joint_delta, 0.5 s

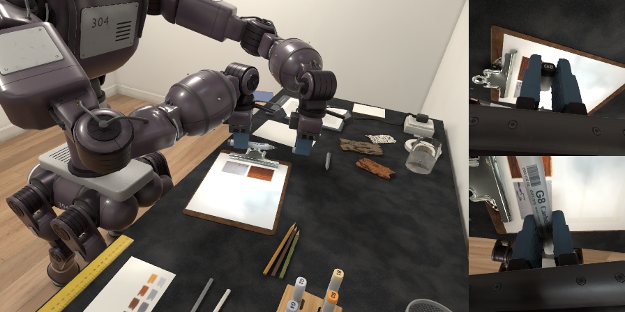R joints 73 29 -55 98 -122 99 -125, 609 12 110, 7 3 -100, 31 -95 0, 15. L joints 88 32 -65 63 -103 86 66, 762 69 110, -4 -2 -100, 31 -95 1, 16. Torso joints 172. Camera 897 -666 530, -35 77 -54, 89 44 6

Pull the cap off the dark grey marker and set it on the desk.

R450553490524484457472485 L473433483314487421378485
